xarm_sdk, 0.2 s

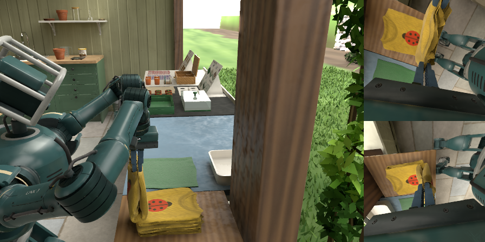R 364 -73 1047, -5 13 -99, -99 -13 3, 5. L 345 63 1048, -1 -14 -99, -99 -13 3, 6. Base. Camera 421 -850 1454, 9 94 -33, 100 -9 -1
right.set_servo_cartesian([363.6, -72.5, 1047.3, 178.0, 8.0, -82.7])
right.set_gripper_position(35)
left.set_servo_cartesian([344.5, 62.7, 1048.4, 178.4, -7.6, -82.2])
left.set_gripper_position(48)
base.move(0.0, 0.0, 0.0)

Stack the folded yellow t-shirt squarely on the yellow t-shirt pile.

right.set_servo_cartesian([387.0, -70.0, 1041.3, 176.4, 7.8, -83.0])
right.set_gripper_position(0)
left.set_servo_cartesian([369.0, 65.7, 1042.4, 176.1, -7.5, -82.4])
left.set_gripper_position(33)
base.move(0.2, 0.1, 0.0)
